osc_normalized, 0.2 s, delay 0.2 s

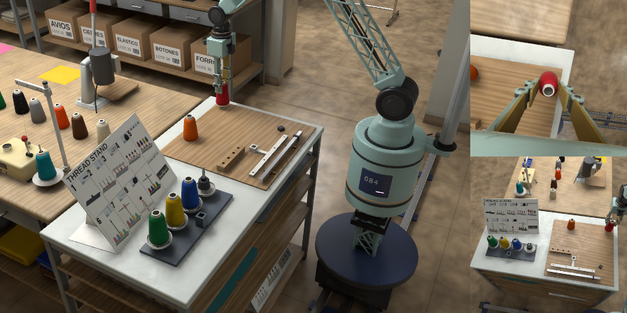R 60 -769 123, 0 0 -100, -100 0 0, 52. Camera 1783 256 1155, -71 -40 -58, -48 88 0

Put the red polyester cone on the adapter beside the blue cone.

[0.264, 0.120, 0.079, 0.003, 0.000, 0.095, 0.52]
